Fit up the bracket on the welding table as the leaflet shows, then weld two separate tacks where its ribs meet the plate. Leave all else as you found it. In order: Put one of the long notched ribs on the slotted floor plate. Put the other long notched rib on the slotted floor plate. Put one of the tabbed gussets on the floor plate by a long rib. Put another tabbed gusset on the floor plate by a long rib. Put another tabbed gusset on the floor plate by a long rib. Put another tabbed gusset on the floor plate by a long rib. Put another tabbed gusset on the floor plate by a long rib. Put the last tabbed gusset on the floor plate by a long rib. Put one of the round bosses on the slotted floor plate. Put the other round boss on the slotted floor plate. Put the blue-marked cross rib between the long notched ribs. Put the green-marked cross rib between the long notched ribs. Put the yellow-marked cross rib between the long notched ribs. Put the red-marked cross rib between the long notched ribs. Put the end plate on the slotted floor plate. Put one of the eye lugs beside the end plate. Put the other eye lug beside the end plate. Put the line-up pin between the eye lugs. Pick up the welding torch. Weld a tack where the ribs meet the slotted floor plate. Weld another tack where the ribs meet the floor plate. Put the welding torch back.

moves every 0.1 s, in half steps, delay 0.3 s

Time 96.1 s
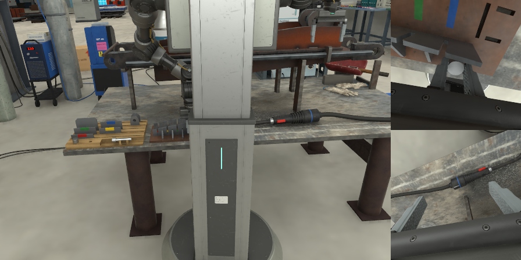C525 R641555593500600500400500507110e676476545 L489659589500600500600500507026e439556607

hold
hold
L501504499
L501506499
L501508499
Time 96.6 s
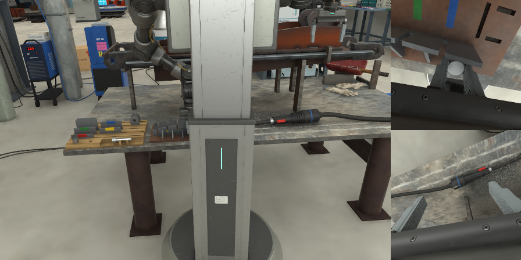C525 R641555593500600500400500507110e676476545 L489659589500600500600500507026e438556607

L500510500500502500500
L500512500
L500510500
L499510499
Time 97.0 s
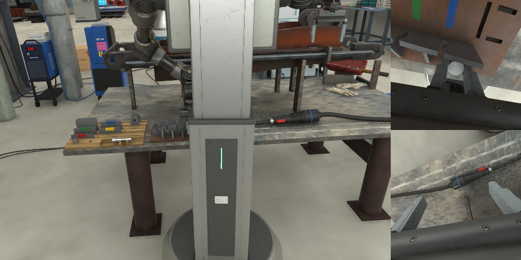C525 R641555593500600500400500507110e676476545 L489660589500600500600500507026e439557606

L499508499
hold
hold
L500500500
